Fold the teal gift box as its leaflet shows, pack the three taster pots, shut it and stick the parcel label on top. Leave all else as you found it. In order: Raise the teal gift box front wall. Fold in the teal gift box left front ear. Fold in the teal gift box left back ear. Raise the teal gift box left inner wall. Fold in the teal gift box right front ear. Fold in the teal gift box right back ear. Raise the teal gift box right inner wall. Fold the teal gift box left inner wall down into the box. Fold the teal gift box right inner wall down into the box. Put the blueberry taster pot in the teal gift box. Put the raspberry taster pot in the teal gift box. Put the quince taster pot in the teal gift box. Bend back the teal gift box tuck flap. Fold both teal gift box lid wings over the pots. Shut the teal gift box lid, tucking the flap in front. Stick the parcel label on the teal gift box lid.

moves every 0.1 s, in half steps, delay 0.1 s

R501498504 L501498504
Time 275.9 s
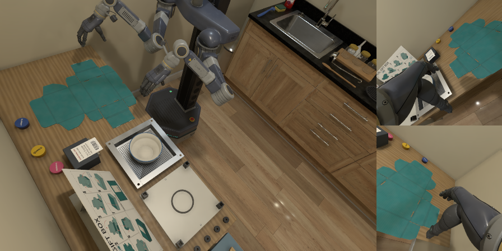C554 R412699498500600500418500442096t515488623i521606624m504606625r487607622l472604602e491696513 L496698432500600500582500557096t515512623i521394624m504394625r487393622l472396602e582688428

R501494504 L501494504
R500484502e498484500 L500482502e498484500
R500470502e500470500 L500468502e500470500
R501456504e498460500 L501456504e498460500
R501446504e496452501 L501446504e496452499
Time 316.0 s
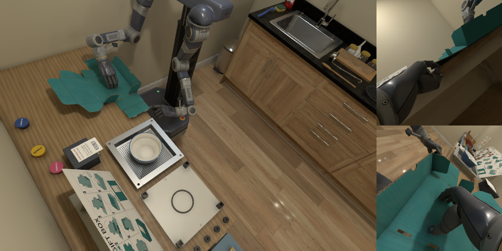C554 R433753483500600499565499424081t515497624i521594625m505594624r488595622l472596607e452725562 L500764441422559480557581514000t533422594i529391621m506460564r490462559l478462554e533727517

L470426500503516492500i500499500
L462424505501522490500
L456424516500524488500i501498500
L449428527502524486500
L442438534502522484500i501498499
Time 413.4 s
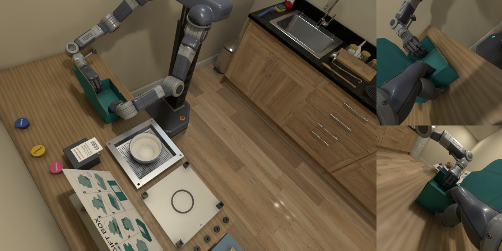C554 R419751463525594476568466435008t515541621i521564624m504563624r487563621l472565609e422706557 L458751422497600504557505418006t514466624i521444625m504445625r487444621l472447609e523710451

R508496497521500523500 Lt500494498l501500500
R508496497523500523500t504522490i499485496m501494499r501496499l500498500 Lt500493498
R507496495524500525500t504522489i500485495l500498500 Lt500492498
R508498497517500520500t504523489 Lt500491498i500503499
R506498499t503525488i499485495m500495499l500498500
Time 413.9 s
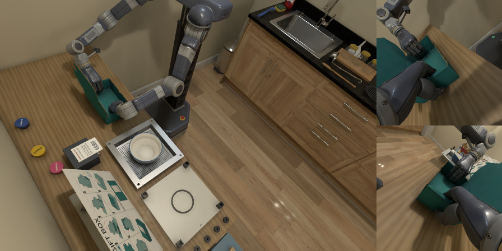C554 R419751462504600496572494431004t516541622i521561624m505560624r488559620l473561609e419701554 L458751422497600504557505418006t514466625i521444625m504445624r487444621l473447609e523710451

R504500501502500502500
R502500502t503526487i499485495m500495499l500498500
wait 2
Rt503520491i500488496m500497498r500499500l500499500 Lt500496499i500501500m500501500
Rt502514494i500491497m500498499 Lt500501500i500499500m500499500
Rt502511496i500494498m500499500r499500500 Lt500502500i500498500m500498500r500498500l500498500
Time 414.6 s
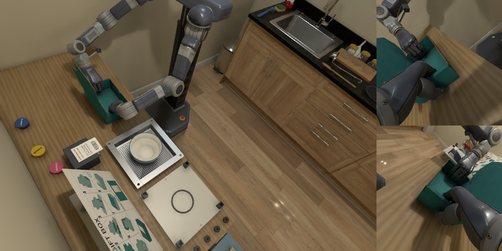C554 R420750462503600497572496431004t515541622i521560625m504560624r488559620l473558609e419701553 L458751422497600504557505418007t514467625i521444625m504445625r487444621l473447609e523710451

Rt501508497i499495498m500500501 Lt500503500i500497500m500497500r500496500l500496500
Rt501506498i499496499 Lt500503500i500496500m500496500r500495500l500495500
Rt501505499r500501501 Lt500507499i500491500m500490500r500491500l499488500
Rt501504499i500497500 Lt501514499i500484500m500484500r500484501l498481500
Rt501505499 Lt501520500i500479501m500480501r500480501l500475500
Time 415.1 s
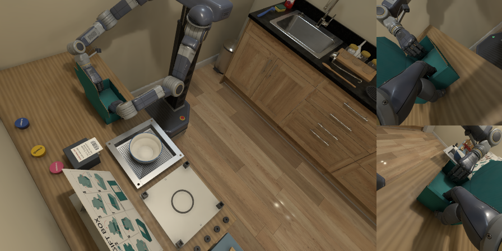C554 R420750462503600497572496431006t515540623i521561625m504560625r487560621l473558609e419701553 L458751423497600504557505418028t514476624i521433625m504433625r487432621l472433610e523710451

Lt501515500i500483500m500484501r500485500l499482500
Lm500490500r500491500l501490499
Lt500502500l501496499
Lr500498500
Rt501504499
hold
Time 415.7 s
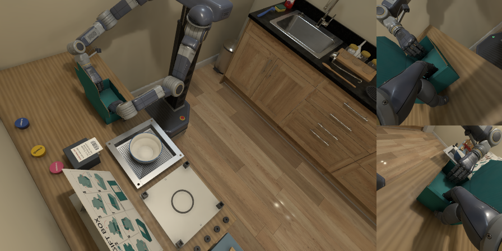C554 R420750462503600497572496431006t516539624i521561625m504560625r487560621l473558609e419701553 L458751422497600504557505418059t515491625i521416625m504417625r487415622l473413609e523710451

hold
R502502502 L500496502
R502504502 L500490502
R502506502t500505498m500498499 L502480502
R502506502 L502470502
R502506502 L502462502
R502506502 L505452503500496500500
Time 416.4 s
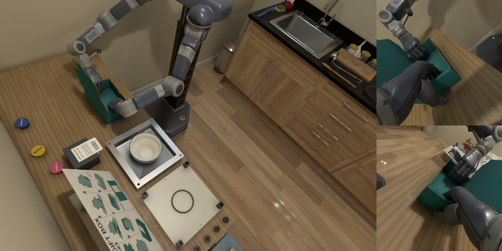C554 R420751462503600497572496430006t516539623i521561625m504560625r487560621l473558609e419701553 L458745423497600504557505418059t515491625i521416625m504417625r487415622l473413609e523710450

L507442505500490500500
R502500502 L509436509500484500500
R502498502 L512430512500480500500
R502496502 L510446511500486498500
L505476505500494498500
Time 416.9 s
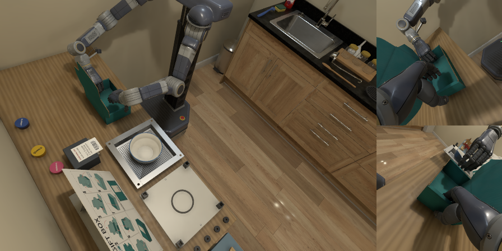C554 R420751462503600497572496431006t516539623i521561625m504560625r487560621l473558609e419701553 L460729424497600503568504426059t515491625i521416625m504417625r487415622l473413609e524710450

R500498502
hold
hold
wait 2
Re509506493
Re520518487
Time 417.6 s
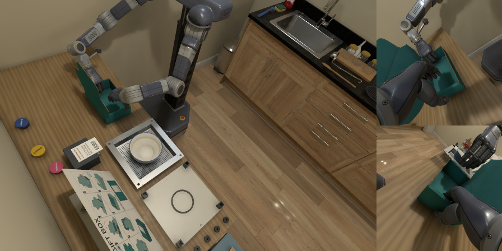C554 R420751462503600497572496431006t516539623i521561625m504560625r487560621l473558609e420702553 L460728424497600503568504427059t515491625i521416625m504417625r487415622l473413609e524710450

Re528522484
Re530522482
Re531520479
Re530518480
Re529514478
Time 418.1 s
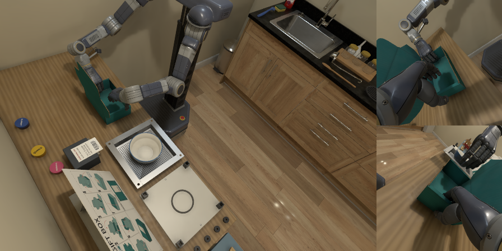C554 R420751462503600497572496430006t516539623i521561625m504560625r487560621l473558609e428708549 L460729424497600503568504427059t515491625i521416625m504417625r487415622l473413609e524710450

R500498502e529512478
Re529510476
Rm500499500e529508476
Re527504476
Re523502479
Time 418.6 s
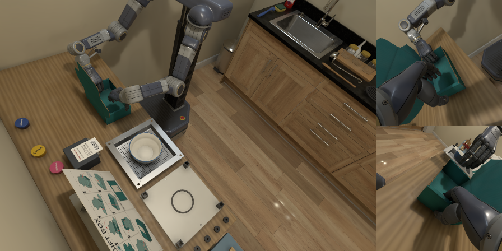C554 R420751462503600497572496431006t516539623i521561625m504560625r487560621l473558609e437711543 L460728424497600503568504427059t515491625i521416625m504417625r487415622l473413609e524710450

hold
hold
R500498502500500500500
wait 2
Rt500503499i500498499m500499500
Rt500501500i500499500m500499500
Rt500499500i500501500m500501500r500501500l500501500
Rt500497500i500503500m500503500r500503500l500503500
Rt500496500i500504500m500504500r500505500l500505500
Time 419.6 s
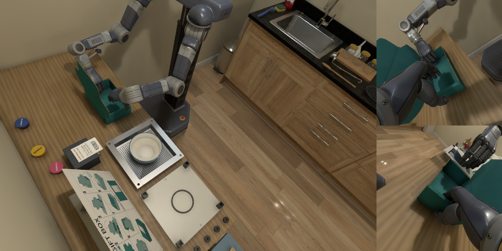C554 R420751462503600497572496431008t516538623i521562626m504561626r487561621l473559609e439712542 L460729424497600503568504427059t515491625i521416625m504417625r487415622l473413609e524710450

Rt500492500i500506500m500506500r500507500l500508500
Rt500484501i500513500m500513500r500510500l499514500
Rt500477501i500519500m500520500r500517500l499520500
Rt500473501i500524500m500524500r500523501l499522500
Rt500480500i500516500r500519500l501516498
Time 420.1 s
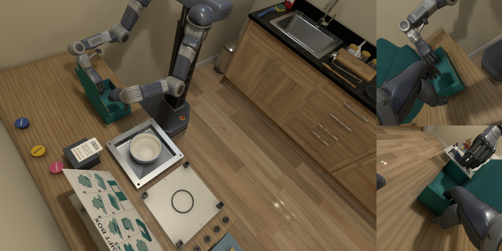C554 R420751462503600497572496431049t515517625i521581626m504580626r487578622l472580610e439712542 L460729424497600503568504427059t515491625i521416625m504417625r487415622l473413609e524710450

hold
Rt500495500l501503499
hold
hold
R500496502l499501500
R500494502
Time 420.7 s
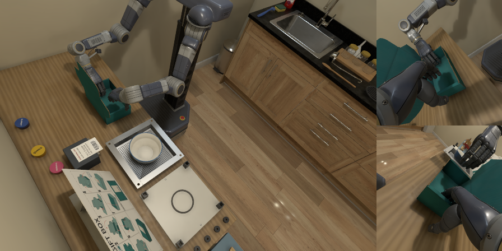C554 R420751462503600497572496431078t515500625i521593626m504592626r487593622l473593608e439712542 L460729424497600503568504427059t515491625i521416625m504417625r487415622l473413609e524710450

R500488502l499502499
R502478502
R503466504
R503454504500504500500
R505442505500508500500
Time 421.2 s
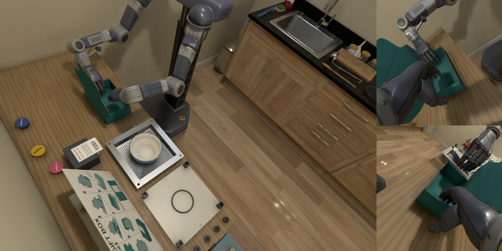C554 R420745462503600497572496430078t515500625i521593626m504592626r487593622l473592608e438711542 L460729424497600503568504427059t515491625i521416625m504417625r487415622l473413609e524710450

R508432511500514500500
R508434517500520500500
R508446527500526498500
R503462538498530498500
R499480549498532498500
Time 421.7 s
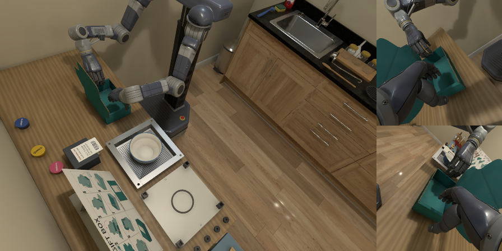C554 R422729467503600496557495418078t515500625i521593626m504593626r487593622l473592608e441715546 L460729424497600503568504427059t515491625i521416625m504417625r487415622l473413609e524710450

R496490555498534498500
R494494555495534497500
R494496555496534499500
R492496558498534498500
R494496555498534498500
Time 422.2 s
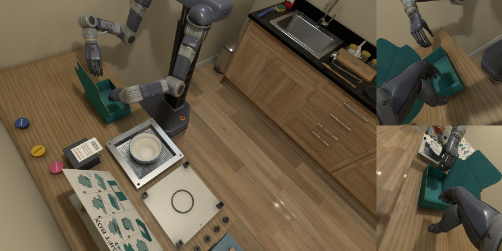C554 R420727481502600491528491404078t515500625i521593626m504593626r487593622l473592608e450723558 L460729424497600503568504427059t515491625i521416625m504417625r487415622l473413609e524710450

R494496555498534500500
R496496555496534501500
R496496555496534501500
R494496557498536500500
R494496557498536500500
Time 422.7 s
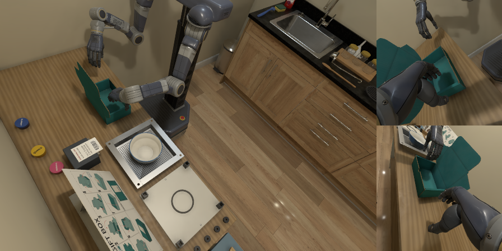C554 R417726498498599487491487401078t515500625i521593626m504593626r487593622l473592608e461728568 L460728424497600503568504427059t515491625i521416625m504417625r487415622l473413609e524710450

R496496547498528500500
R497498525498514500500
hold
hold
hold
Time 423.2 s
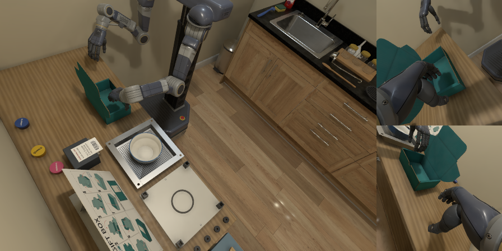C554 R416725504497599486478486404078t515500625i521593626m504593626r487593622l473592608e466729572 L460729424497600503568504427059t515491625i521416625m504417625r487415622l473413609e524710450

R502498502
hold
B501499504
B502498514
B504496526
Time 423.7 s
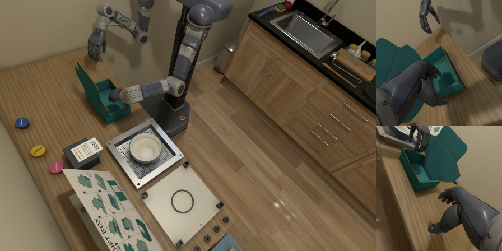C554 R417725502497599486480486403078t515500625i521593626m504593626r487593622l473592608e465729570 L462728423497600503569504428059t515491625i521416625m504417625r487415622l473413609e525710450

B505493537
B507491546
B509491555
B510490562
B511488568
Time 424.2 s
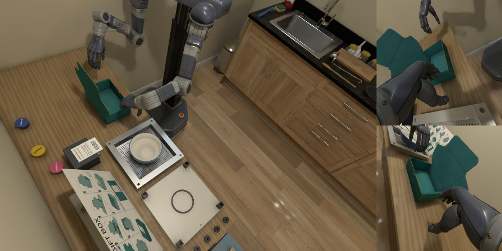C554 R421725484499599486498486401078t515500625i521593626m504593626r487593622l473592608e456729560 L480728415497600502582504442059t515491625i521416625m504417625r487415622l473413609e538710453

B511487573
B512487576
B512488577
B512488576
B512488573
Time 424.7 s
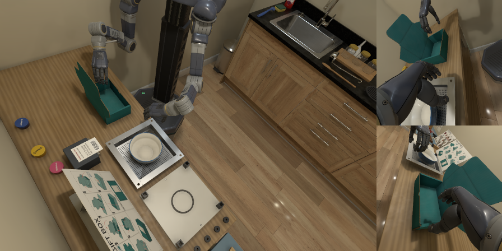C554 R437725455504599487530486406078t515500625i521593626m504593626r487593622l473592608e447729540 L515729408496600501596504471059t515491625i521416625m504417625r487415622l473413609e556710461

B511488568
B510489563
B508491556
B507492547
B506494536
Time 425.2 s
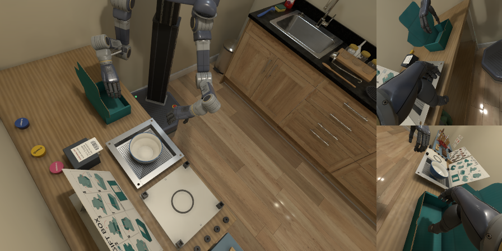C554 R451725440507599488548486413078t515500625i521593626m504593626r487593622l473592608e443729523 L537729410496600501600504491059t515491625i521416625m504417625r487415622l473413609e567710472

L500498502 B504495526
B502497515
hold
hold
hold
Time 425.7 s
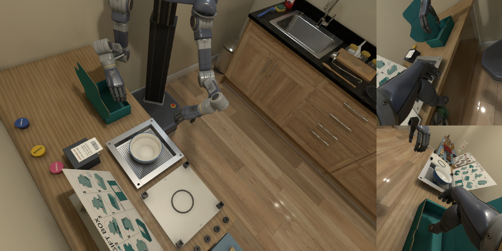C554 R455725437507599488552486416078t515500625i521593626m504593626r487593622l473592608e443729519 L542728411496600500600504496059t515491625i521416625m504417625r487415622l473413609e570710474

hold
hold
R488456498500508500500t500503500i500497500m500498500r500497500l500501500
R477410497502518500500
R476394499502522502500t500501500i500501500m500500499r500498500
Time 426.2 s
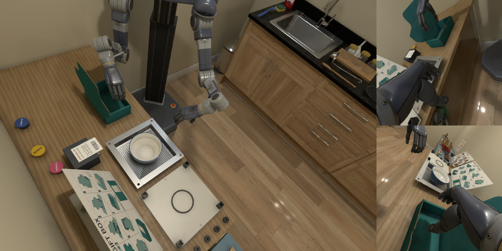C554 R453716436506599488547486413074t515502625i521591626m504591626r487591622l473592608e441728511 L542728411496600500600504496059t515491625i521416625m504417625r487415622l473413609e570710474

R478400501502520502500t500503500i500499500m500499500
R480420503502516500500t500501500m500499500
R482440500502514500500t500502500i500499500e473468439
R482448500500512500500t499500500e429466457
R480450499500512500500t500503500i500499500m500499500e393456468
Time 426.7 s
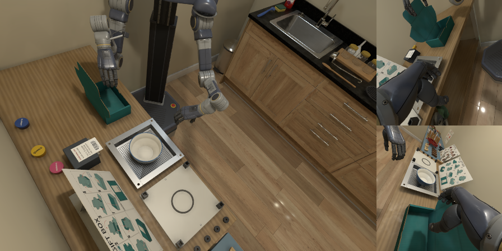C554 R448695436504599488533487406071t515504625i521590626m504590625r487591622l473592608e432718491 L542729411496600500600504496059t515491625i521416625m504417625r487415622l473413609e570710474

R463442493502516502500t500506500i500497500m500498500e373434469
R443432486504522501500e371414471
R428438478504526499500t500497500i500501500m500501500e387414487
R419450469502526498500e406426507
R412470464502526500500e420440523
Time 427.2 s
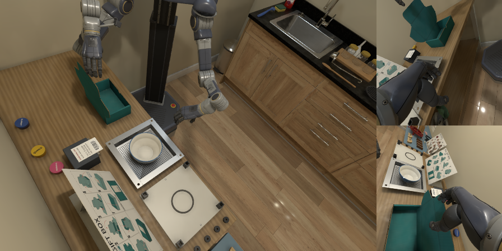C554 R431679430501600491512491401069t515505625i521589626m504590625r487591622l473592608e400698486 L542728411496600500600504496059t515491625i521416625m504417625r487415622l473413609e570710474

R410490460502526500500e430450536
R410512460502528500500e442466546
R412532464502530500500e467488541
R421550469502530500500e492516531
R428564474502530500500e506532525
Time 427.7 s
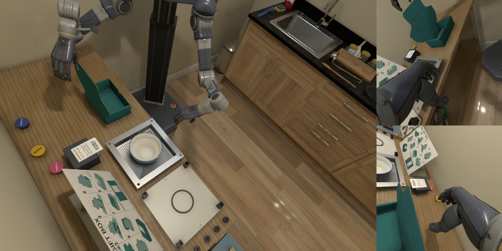C554 R407684420499600494485494401071t515504625i521590626m504590625r487591622l473592608e387691496 L542728411496600500600504496059t515491625i521416625m504417625r487415622l473413609e570710474

R432574477502532500500e511538525
R434578479500532500500e515536522
R434576479500530502500e522536515
R434574479502528502500e523532507
R434572475502528500500
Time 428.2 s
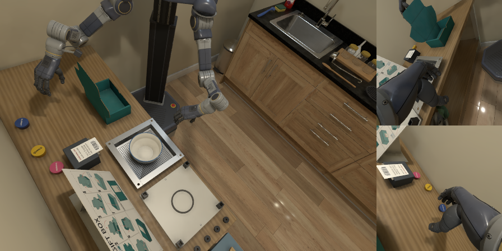C554 R387705413499600497457497410071t515504625i521590626m504590625r487591622l473592608e392701502 L542728411496600500600504496059t515491625i521416625m504417625r487415622l473413609e570710474

R430570473500528500500
R427566470500526500500
R427564468500526500500
R426560464500524500500
R426558464500522500500
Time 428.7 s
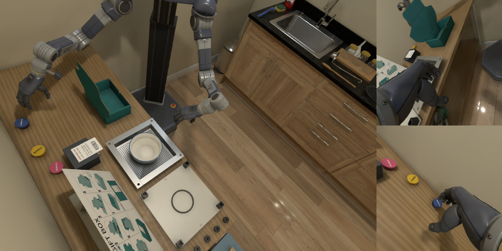C554 R367724404499600499436499423071t515504625i521590626m504590625r487591622l473592608e394701498 L542728411496600500600504496059t515491625i521416625m504417625r487415622l473413609e570710474

R428556463500520500500
R430556463500520500500
R439558466500516500500
R451558470500512500500
R473536483498508500500
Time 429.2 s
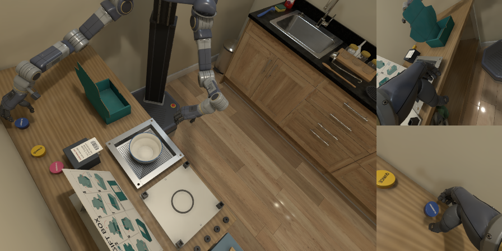C554 R348741395501600501424501435071t515504625i521590626m504590625r487591622l473592608e396692486 L542728411496600500600504496059t515491625i521416625m504417625r487415622l473413609e570710474

hold
R504496499
hold
R504500499
R506516499
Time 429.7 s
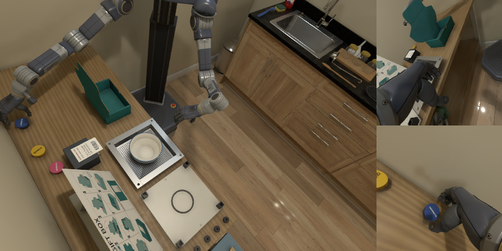C554 R347743394500600500423500436071t515504625i521590626m504590625r487591622l473592608e396692485 L542728411496600500600504496059t515491625i521416625m504417625r487415622l473413609e570710474

R506532501
R505542505
R505540503
R502524502
R502506502
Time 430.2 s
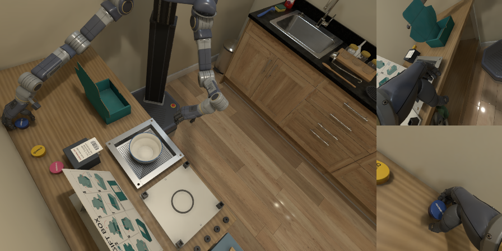C554 R348753394500600500423500436071t515504625i521590626m504590625r487591622l473592608e398693484 L542728411496600500600504496059t515491625i521416625m504417625r487415622l473413609e570710474

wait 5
R502496502
hold
hold
hold
R503498504t500503500i500497500m500495500r500495500l500497501
hold
Ri500497500m500495500r500495500l500493501
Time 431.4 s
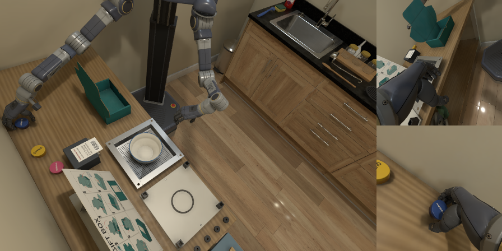C554 R348753394500600500423500436067t515505625i521588626m504587625r487588622l473591609e398694484 L542728411496600500600504496059t515491625i521416625m504417625r487415622l473413609e570710474

Rt500503500i500497500m500495500r500495500
Ri500497500m500495500r500495500l500495500
Rt500503500i500496500m500495500r500495500l499496500
Rt500503500i500496500m500495500r500495500l499496500
Ri500496500m500495500r500495500l500496500
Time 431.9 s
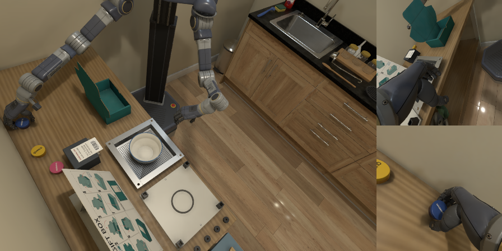C554 R348753394500600500423500436057t515509625i521583626m504580626r487580622l473582609e398694484 L542728411496600500600504496059t515491625i521416625m504417625r487415622l473413609e570710474

Rt500503500i500496500m500495500r500495500l500496500
Rt500503500i500495500m500495500r500495500l500496500
Rt500499500i500495500m500499500r500495500l500496500
Ri500494500r500495500l500496500
Ri500494500r500495500l500496500
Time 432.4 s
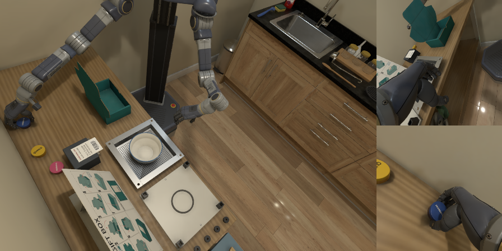C554 R348753394500600500423500436051t516510625i521576626m504576626r488572622l473575609e398694484 L542728411496600500600504496059t515491625i521416625m504417625r487415622l473413609e570710474

Rt500507499i500497499m500497499r500499500
Rt500515499i500496499m500496499
Rt501521497i500493498m500495498r500501500
Rt501518498i500491499m500495499
Rt501518497i499488498m500492498r500498500l500497500
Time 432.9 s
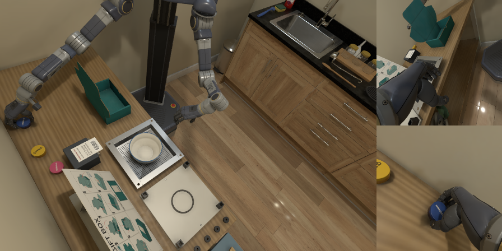C554 R348753394500600500423500436047t515513624i521576625m504576625r487570622l473572609e398694484 L542728411496600500600504496059t515491625i521416625m504417625r487415622l473413609e570710474

Rt501517498
hold
hold
hold
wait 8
R502486502
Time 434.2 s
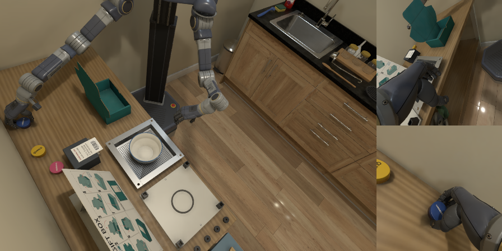C554 R348753394500600500423500436047t516513624i521575626m504575625r488568622l473569609e398694484 L542728411496600500600504496059t515491625i521416625m504417625r487415622l473413609e570710474

R505464503e489492506
R511442507500498500500
R524426513500494500500
R539420521500490500500
R554418525500486500500
